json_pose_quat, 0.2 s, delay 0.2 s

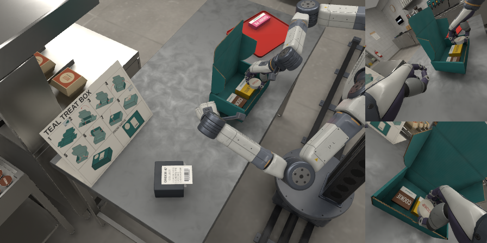R 466 134 958, 0 0 -100, 100 -6 0, 35, tips 16 20 124, 20 71 125, 3 69 125, -12 64 122, -27 66 109. L 516 431 997, -1 -24 -97, -66 73 -17, 0, tips 33 -78 94, 29 -110 121, 6 -40 64, -10 -37 59, -22 -38 54. Base. Camera 226 1114 2010, 31 -49 -81, -85 -53 0
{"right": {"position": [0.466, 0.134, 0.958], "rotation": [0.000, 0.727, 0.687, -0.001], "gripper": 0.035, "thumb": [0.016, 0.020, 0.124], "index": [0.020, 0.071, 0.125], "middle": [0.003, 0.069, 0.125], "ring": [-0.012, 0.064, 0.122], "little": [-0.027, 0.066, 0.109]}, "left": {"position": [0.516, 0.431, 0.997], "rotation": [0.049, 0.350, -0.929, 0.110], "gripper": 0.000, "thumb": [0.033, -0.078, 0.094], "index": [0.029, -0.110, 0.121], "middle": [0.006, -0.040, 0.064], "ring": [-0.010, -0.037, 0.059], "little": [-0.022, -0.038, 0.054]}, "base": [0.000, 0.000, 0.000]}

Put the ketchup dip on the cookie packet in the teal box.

{"right": {"position": [0.485, 0.197, 0.958], "rotation": [0.000, 0.726, 0.687, 0.004], "gripper": 0.020, "thumb": [0.016, 0.034, 0.122], "index": [0.020, 0.063, 0.124], "middle": [0.004, 0.062, 0.123], "ring": [-0.012, 0.063, 0.122]}, "left": {"rotation": [0.049, 0.350, -0.929, 0.111], "thumb": [0.033, -0.078, 0.095], "ring": [-0.010, -0.038, 0.059], "little": [-0.022, -0.038, 0.055]}}
